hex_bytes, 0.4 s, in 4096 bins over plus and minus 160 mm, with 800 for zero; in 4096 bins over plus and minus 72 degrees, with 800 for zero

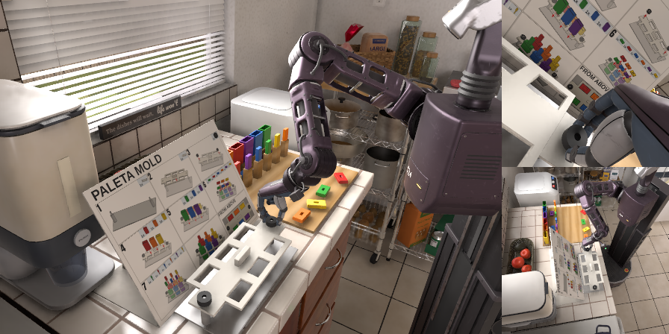R 64 552 753, 0 100 -1, -85 0 52, 19, tips 12 16 104, 20 49 106, 5 45 105, -8 35 47, -18 35 43. Base. Camera 643, 2 48 88, 100 -3 0

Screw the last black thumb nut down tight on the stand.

80480586D800800800F50800800800800800800800800800800800800800800800800800800
